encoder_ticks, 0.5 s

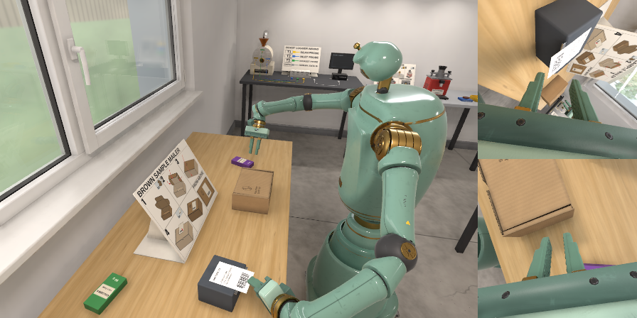R joints 75 47 -71 92 115 -81 -19, 544 -181 147, 8 47 -88, 99 -16 0, 19. L joints 13 57 14 54 148 -104 49, 441 553 113, 54 -69 -47, 56 -12 82, 38. Torso joints 287. Base. Camera 420 1069 785, 14 -87 -48, -99 -17 3
2899,2580,1235,3090,3359,1121,1834,19,2190,2693,2212,2662,3732,860,2605,38,287,0,0,2048

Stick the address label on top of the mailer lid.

2899,2580,1235,3090,3359,1121,1834,19,2189,2676,2203,2682,3695,904,2606,38,287,0,0,2048
